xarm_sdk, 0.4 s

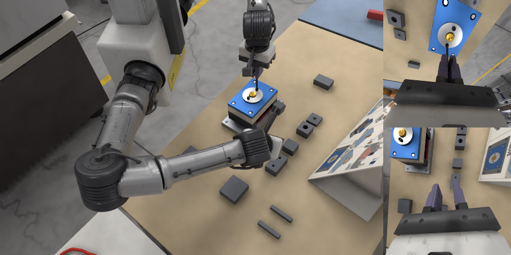R 430 -303 179, 16 63 -76, 97 -24 0, 26. L 373 -60 196, 0 0 -100, -94 33 0, 4. Base. Camera 459 -827 967, -25 55 -80, 96 22 -15
right.set_servo_cartesian([429.8, -303.5, 179.0, 179.8, -40.5, 76.0])
right.set_gripper_position(238)
left.set_servo_cartesian([372.7, -60.2, 195.9, -179.9, -0.1, -109.3])
left.set_gripper_position(37)
base.move(0.0, 0.0, 0.0)

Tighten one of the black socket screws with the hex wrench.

right.set_servo_cartesian([429.8, -303.5, 179.1, 179.7, -40.5, 76.0])
left.set_servo_cartesian([373.7, -60.1, 191.3, -179.9, -0.2, -109.4])
left.set_gripper_position(0)
